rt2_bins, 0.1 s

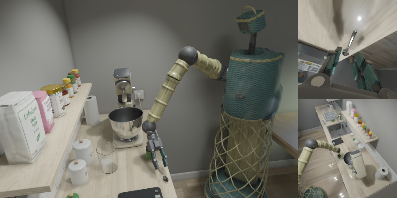R 888 -207 57, 36 61 -71, -86 50 -1, 43. Camera 1692 383 865, -72 -58 -37, -61 79 -5

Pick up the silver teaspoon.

0 129 129 125 130 129 128 190
